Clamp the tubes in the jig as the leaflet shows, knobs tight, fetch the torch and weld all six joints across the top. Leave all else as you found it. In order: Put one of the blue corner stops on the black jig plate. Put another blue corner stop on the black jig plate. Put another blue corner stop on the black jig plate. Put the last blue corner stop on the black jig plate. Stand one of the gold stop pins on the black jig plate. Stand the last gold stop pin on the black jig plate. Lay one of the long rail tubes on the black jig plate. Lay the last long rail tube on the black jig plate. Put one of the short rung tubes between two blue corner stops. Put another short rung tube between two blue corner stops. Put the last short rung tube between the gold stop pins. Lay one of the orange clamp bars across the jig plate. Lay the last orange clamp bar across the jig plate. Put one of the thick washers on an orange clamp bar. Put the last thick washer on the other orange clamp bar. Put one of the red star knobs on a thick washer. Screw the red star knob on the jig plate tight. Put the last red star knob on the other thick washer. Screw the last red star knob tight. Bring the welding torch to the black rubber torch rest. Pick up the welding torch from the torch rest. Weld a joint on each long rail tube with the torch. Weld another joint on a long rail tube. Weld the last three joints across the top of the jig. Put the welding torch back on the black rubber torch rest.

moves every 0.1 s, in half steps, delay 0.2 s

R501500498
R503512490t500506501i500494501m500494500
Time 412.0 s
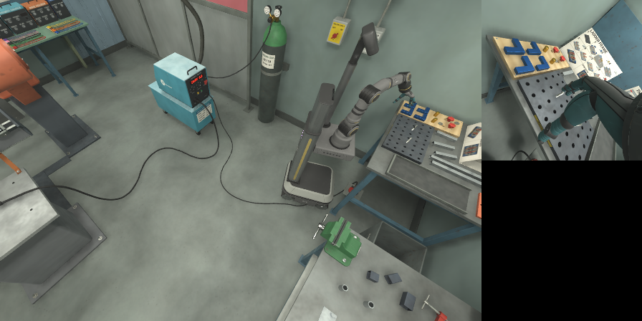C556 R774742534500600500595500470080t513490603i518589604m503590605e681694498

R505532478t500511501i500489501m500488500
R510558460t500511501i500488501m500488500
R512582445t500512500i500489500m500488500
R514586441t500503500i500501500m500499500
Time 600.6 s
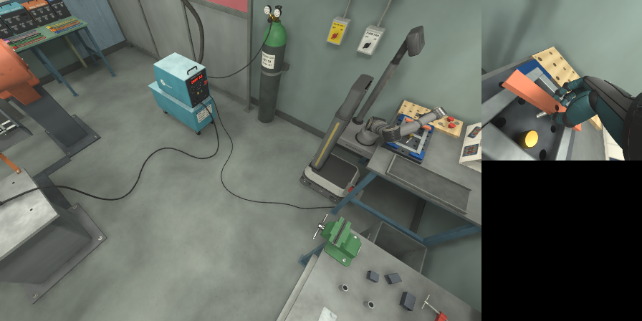C556 R808766509503600504562495578018t510522604i526550605m505556605e721736457

Rt510533485i492479490
Ri498479491m500490496
hold
Rt502533485i498478490m500494497
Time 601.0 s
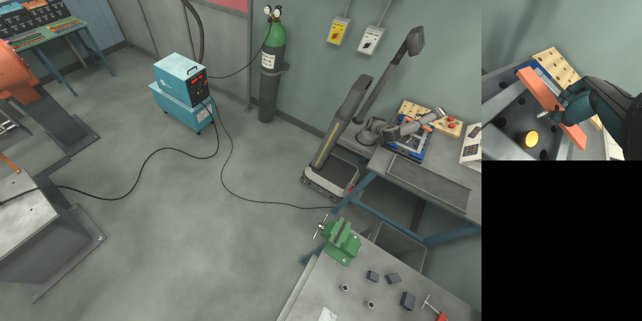C556 R808766509503600504562495578018t517522605i518554606m504552604e721736457

hold
Rt501532486i496477490
Ri492476489
hold
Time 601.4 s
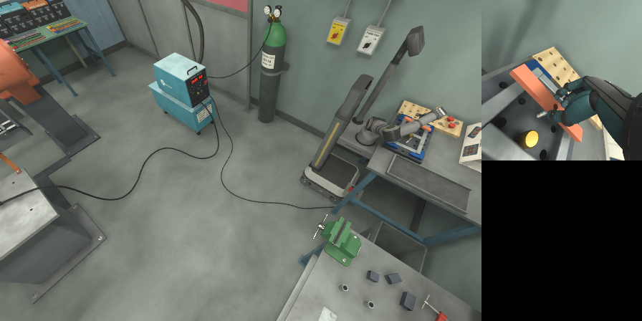C556 R808766509503600504562495578019t516522605i525552605m504555605e721736457

hold
Rt505532485i497477489
hold
hold
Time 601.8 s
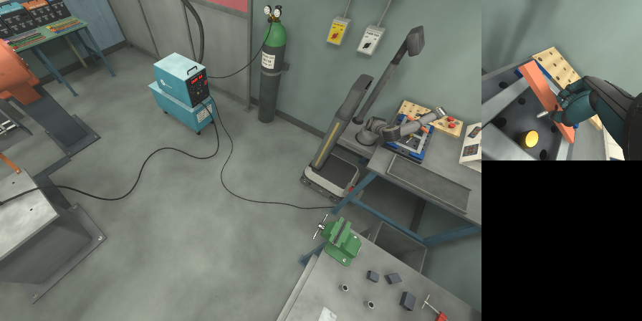C556 R808766509503600504562495578018t515522605i519554606m503553604e721736457

Rt502532486i502478491
Rt498531486
hold
Rt496530487
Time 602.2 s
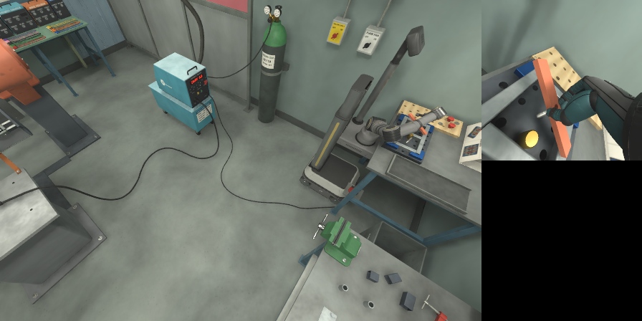C556 R808766509503600504562495578016t520524604i512554605m503551603e721736457

Rt494525490i504482493m501497499
Rt493521492i504484494m501498500
Rt493519494i504485495m501499500
Rt495516495i502485495
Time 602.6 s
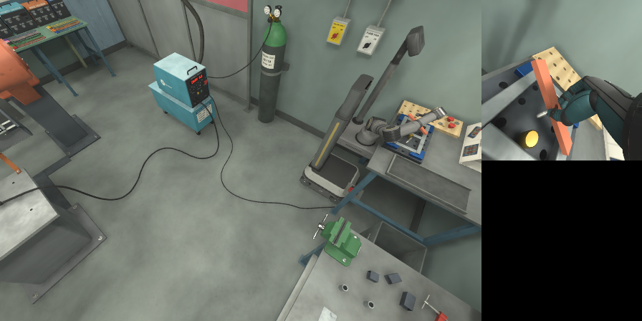C556 R808766509503600504562495578018t516524604i515556606m504553604e721736457

Rt499515495i500486495
Rt504514496i500489497m499496499
R501504498t503503500i500497500
hold
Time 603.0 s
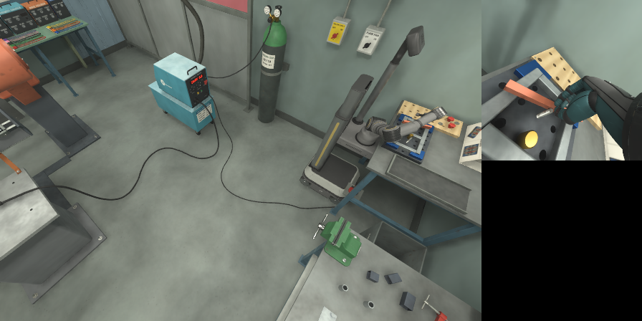C556 R808766509503600504562495578000t511536600i517544602m504551603e721736457

Rt501492504i500503503m500500502
Rt501496503i500501502m500499502
Rt500498502i500499501m500498501
Rt500502501i500495500m500495500
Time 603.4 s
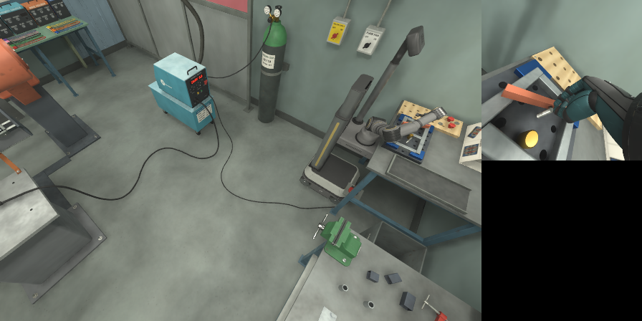C556 R808766509503600504562495578004t513532604i517546605m503550605e721736457

R503500499500494500500t500494500i500506500m500503500
R509500505497476501500t500488500i500515500m500510500
R516500509496458503500t500487500i500515500m500512500
R521500512495446502500m500508500
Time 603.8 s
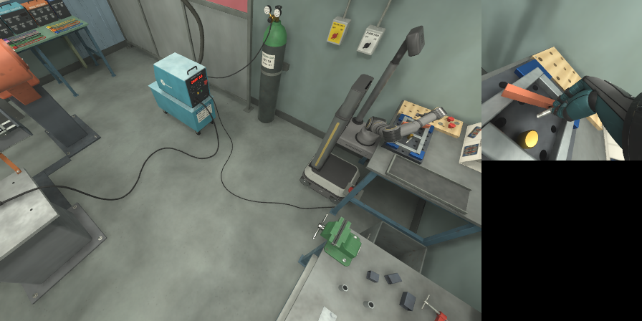C556 R809766509503600504560495580009t513528604i517549606m503551605e723736457

R523500512495442502500t500496500i500504500
R521500512495442502500
R518500510496452503500
R512500507496468503500
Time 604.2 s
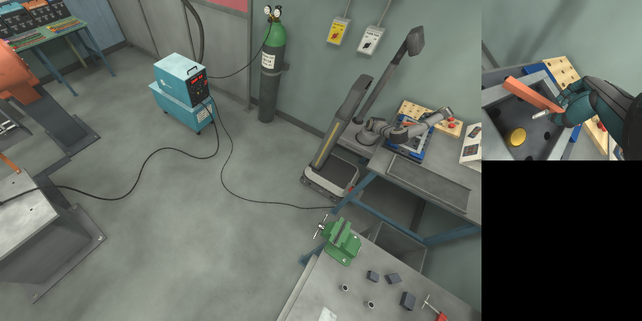C556 R811766511501600502538498593026t513520604i517559606m503559605e732737455

R507504504
R502516501
R500526500
R498532499
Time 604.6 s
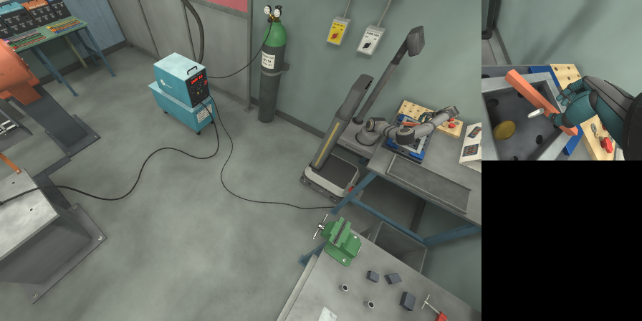C556 R813767512500600500521500598027t513520604i517559606m503559605e741738454

R501528498
hold
hold
hold
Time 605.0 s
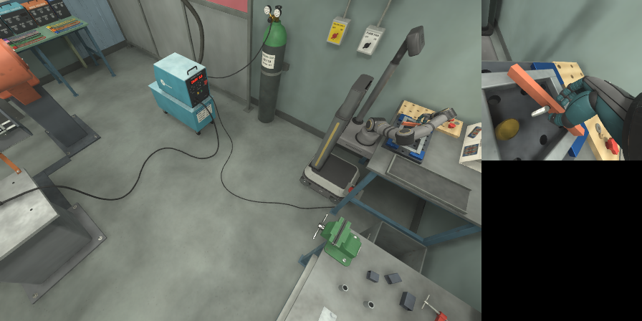C556 R813771512500600500521500598027t513520604i517559606m503559605e741739454

hold
R498500499t500502500i500497500m500498500
R498500499501498498500t500505500i500494500m500495500
Ri500494500
Rt500505500i500494500m500495500
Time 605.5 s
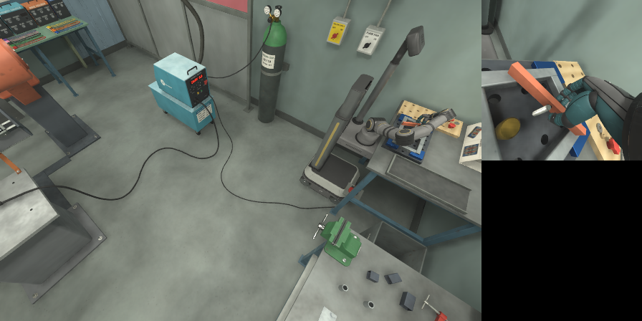C556 R813772512500600500521500598023t513521604i517557606m503557605e741740453

Rt500504500i500494500m500495500
Rt500504500i500494500m500495500
Rt500504500i500493500m500495500
Rt500504500i500498499m500495500
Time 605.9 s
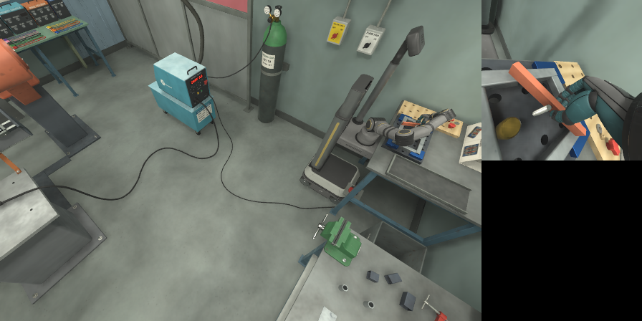C556 R813772512501600500520500598012t513526604i517550606m503551605e741740453

Rt499500500i500497499m500499500
R501498498500502500500t500507498i500492497m500498499
R504488500502508501500t501514495i499488496m500496498
R509478500502516501500t502519493i499485494m501494497
R517478502500528500500
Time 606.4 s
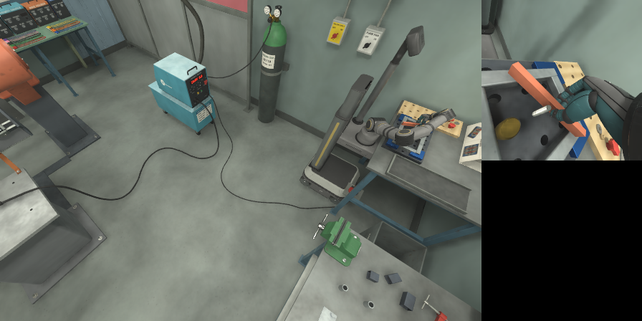C556 R813772512501600500520500598008t513528605i518548606m503549606e741740453

R522484505500538500500t502519493i499485494m501493497
R528488506500546500500m500494497
R528492506500550500500
R528496506500550500500
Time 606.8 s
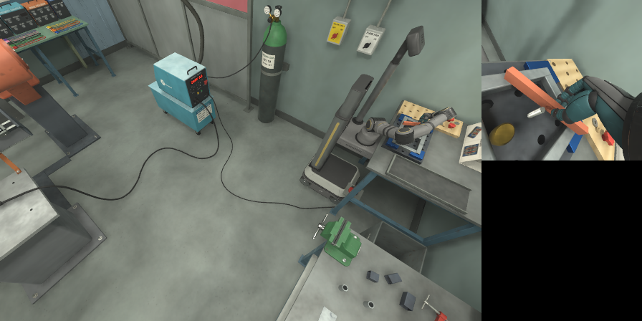C556 R815770513500600500532500595007t512528604i517547606m504549605e740737455

R527502505500546500500
R520512504500534500500
R512518502t504520492m500495498
R504516500
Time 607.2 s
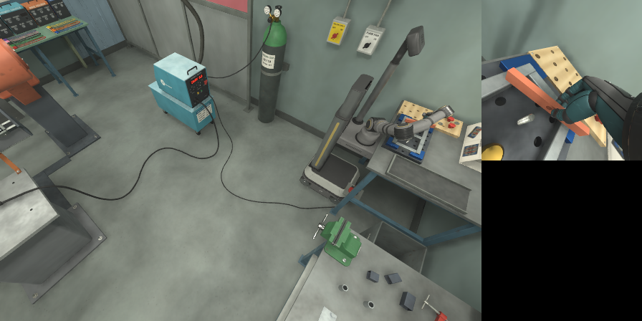C556 R820770514500600500557500582007t512528604i516547606m504548605e736730460

hold
hold
hold
R500502500t502515495i501489496m500496498
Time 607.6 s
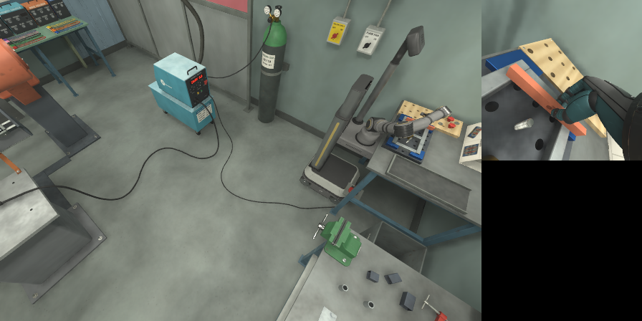C556 R821772514500600500562500578007t512528604i516547606m503548605e736729460

R500502500500498500500t501505499i500496499m500498500
R498500499t500499500i500501500m500501500
Rt500499500i499501500m500502500
R495498497t500499500i499502500m500502500
R492498498t500498500i499502500m500503500
R490496497t500495500i499507499m500505500
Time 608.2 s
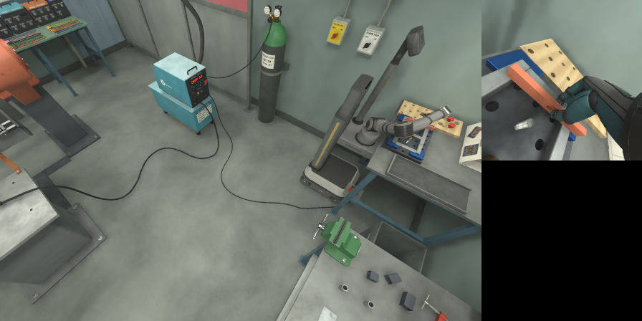C556 R821772515500600500561500579010t512526605i517549606m503550605e736730460

R488494498t501490500i500515499m500510500
R488494498t501488500i501518498m500513500
R489494496t501491500i502511500
R489496494i502503500
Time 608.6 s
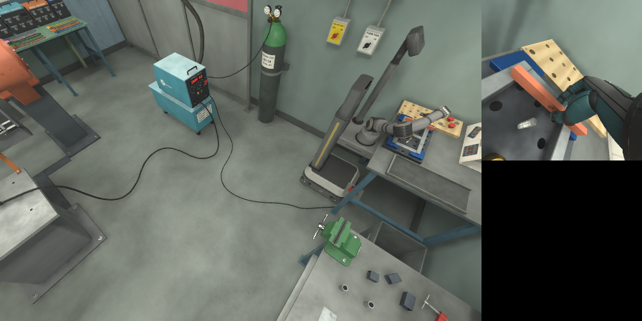C556 R819771514500600500561500579025t512520605i516559606m503557605e734730460

R490496492
R490498492
R493498492
R492498489
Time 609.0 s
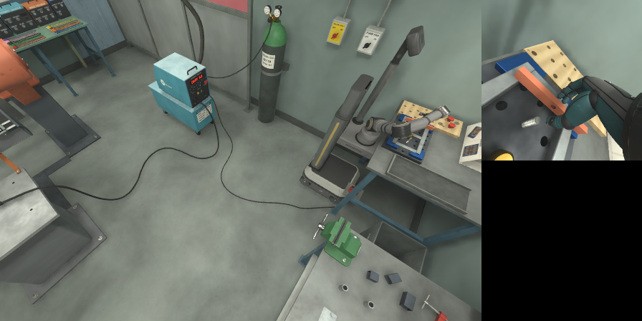C556 R818771514500600500561500579039t513514605i518566605m503565606e732730460

R493496487
R492494486
R492492486
R490492485
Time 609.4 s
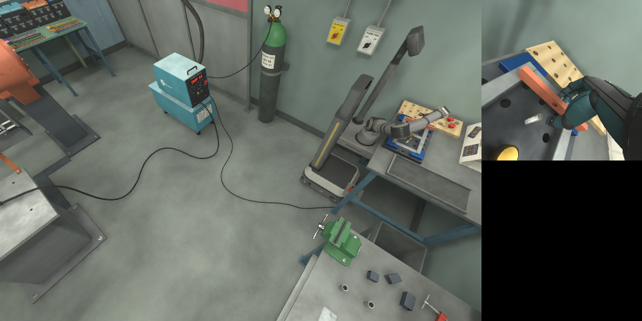C556 R817771513500600500561500579040t513513605i518566605m503566606e731731459

R489494487
R492496489
hold
hold
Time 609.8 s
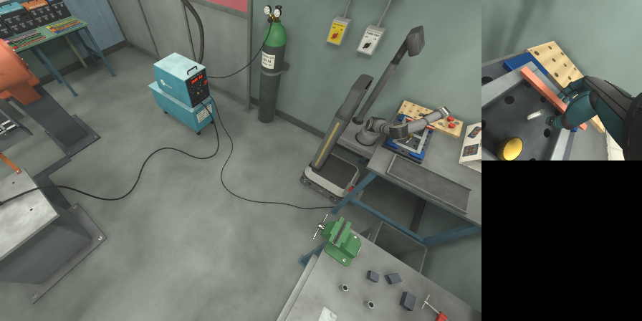C556 R815770510500600500561500579039t513513605i518565605m503566606e729732459

hold
R503510506502496501500t500505500i500497500m500497500
R507522513502494501500t500507500i500495500m500494500
R508530514i500495500
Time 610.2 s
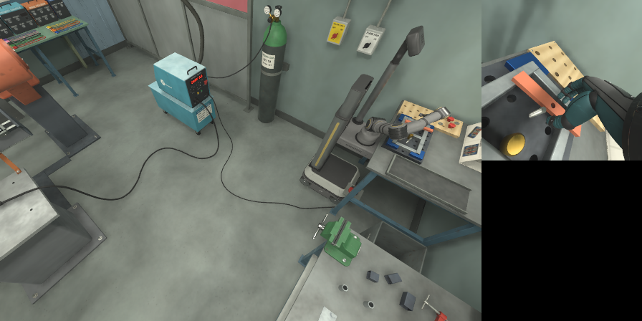C556 R815769510500600500561500579039t513513605i518565605m503566606e729732459

R505532507500496500500t500506500i500495500m500494500
Rt500505500i500495500m500494500
R500512500t500505500i500495500m500494500
Rt500505500i500495500m500497500
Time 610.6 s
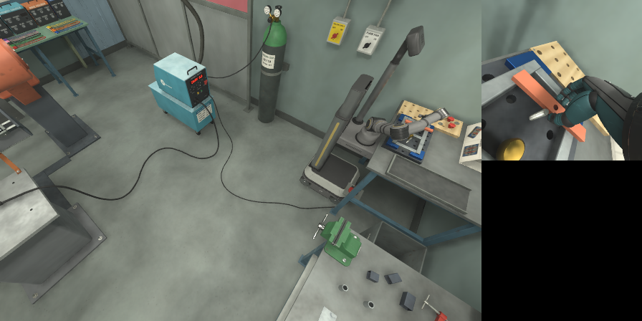C556 R816773512500600500559500581027t513520605i518560605m503560606e731732458

Rt500503499i500498499m500498499
Rt501510497i500494498m501496498
Rt501516494i499491497m501494497
Rt501518494i499489497m501493497
Rm500493498
R501488498
